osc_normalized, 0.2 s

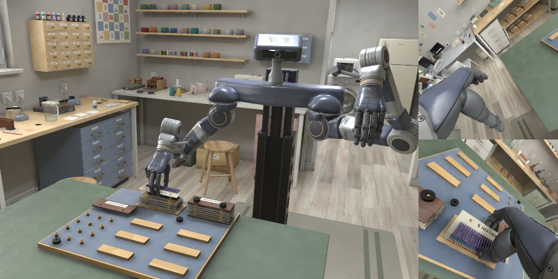R 416 -325 915, 0 0 -100, 100 -1 0, 54, tips 15 12 125, 24 81 126, 6 81 125, -10 41 58, -21 41 52. L 443 323 1211, 0 0 -100, -100 0 0, 96, tips 15 12 123, 21 -106 124, 4 -106 125, -13 -107 122, -28 -104 102. Base. Camera 1509 271 1482, -90 -34 -29, -36 93 3

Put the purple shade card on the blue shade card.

[-0.003, -0.006, -0.007, 0.000, 0.000, 0.000, 0.17, 0.000, 0.000, 0.000, 0.000, 0.000, 0.000, 0.000, 0.000, 0.000, 0.000, 0.000, 0.000, 0.000, 0.000, 0.000, 0.000, 0.000, 0.000, 0.000, 0.000, 0.000, -1.00, 0.000, 0.000, 0.000, 0.000, 0.000, 0.000, 0.000, 0.000, 0.000, 0.000, 0.000, 0.000, 0.000, 0.000, 0.000, 0.000, 0.000, 0.000]
